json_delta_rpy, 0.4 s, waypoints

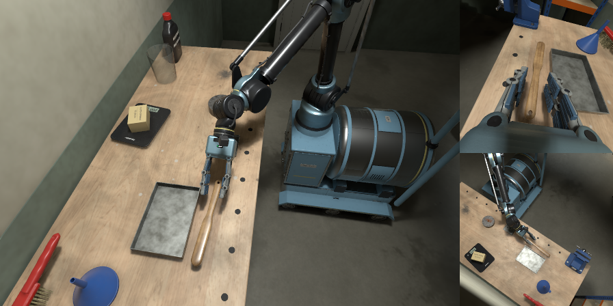R 648 684 77, 4 83 -55, 100 -6 -1, 44. Camera 528 1043 735, 11 -60 -79, -99 -16 -2

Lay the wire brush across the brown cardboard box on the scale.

{"arm": {"position": {"x": -0.1, "y": -0.5, "z": -40.5}, "rotation": {"roll": 0.1, "pitch": 0.0, "yaw": -0.2}}}
